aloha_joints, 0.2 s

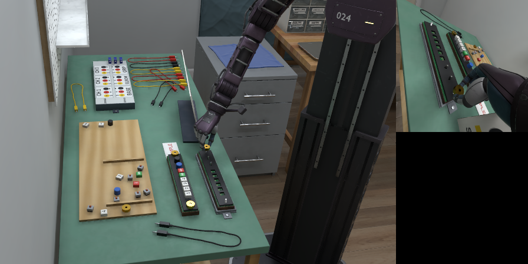R joints -42 32 -2 77 -4 1 41, 148 -361 54, 0 0 -100, 99 -12 0, 9, tips 13 24 104, 13 55 105, 6 37 53, -8 35 48, -18 35 43. Torso joints 909. Base. Camera 1223 226 896, -73 -42 -54, -54 84 7
[-0.727, 0.558, -0.043, 1.351, -0.062, 0.014, 0.708, 0.12, 0.013, 0.024, 0.104, 0.013, 0.055, 0.105, 0.006, 0.037, 0.053, -0.008, 0.035, 0.048, -0.018, 0.035, 0.043, 0.909, 0.000, 0.000, 0.000]

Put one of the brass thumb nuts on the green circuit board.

[-0.719, 0.557, -0.047, 1.343, -0.062, 0.015, 0.708, 0.00, 0.014, 0.038, 0.100, 0.015, 0.042, 0.101, 0.006, 0.037, 0.053, -0.008, 0.035, 0.048, -0.018, 0.035, 0.043, 0.909, 0.000, 0.000, 0.000]
